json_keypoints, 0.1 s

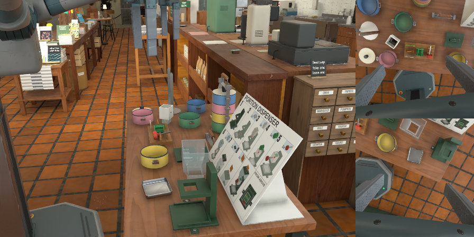R 417 -534 485, 0 0 -100, 0 -100 0, 128. L 658 -103 462, 0 0 -100, 0 -100 0, 128. Base. Camera 168 -1406 624, 34 86 -37, 93 -38 -2
{"right": {"points": [416.5, -534.4, 604.8, 416.8, -460.3, 484.9, 416.9, -608.3, 484.7]}, "left": {"points": [657.2, -102.6, 581.6, 657.6, -176.6, 461.6, 657.5, -28.6, 461.5]}, "base": [0.0, 0.0, 0.000]}

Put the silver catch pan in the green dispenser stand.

{"right": {"points": [422.8, -534.8, 602.5, 422.6, -460.6, 482.5, 422.7, -608.6, 482.4]}, "left": {"points": [663.6, -103.0, 577.8, 663.4, -176.8, 457.7, 663.2, -28.8, 457.9]}, "base": [35.1, 4.8, -0.084]}
